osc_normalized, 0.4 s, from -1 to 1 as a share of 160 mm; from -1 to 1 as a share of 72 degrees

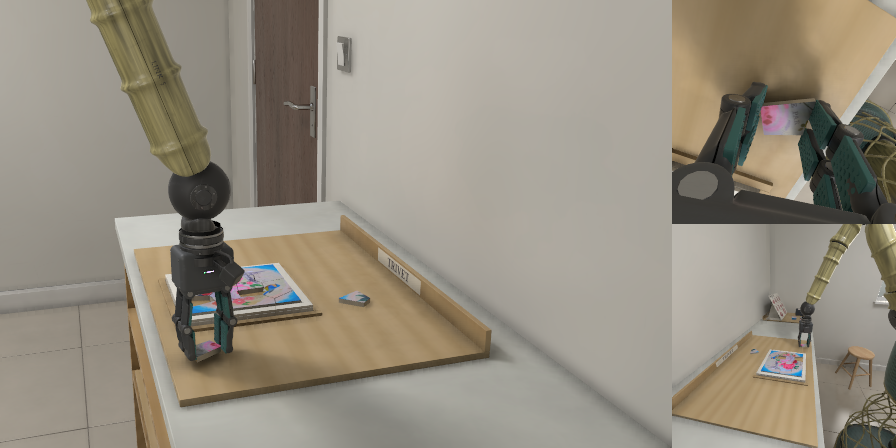R 554 -295 843, 0 0 -100, -99 -13 0, 43. Camera 365 -1326 1342, 34 89 -29, 94 -35 2

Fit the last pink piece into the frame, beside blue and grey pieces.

[0.090, 0.140, 0.175, 0.001, 0.000, 0.261, 0.31]
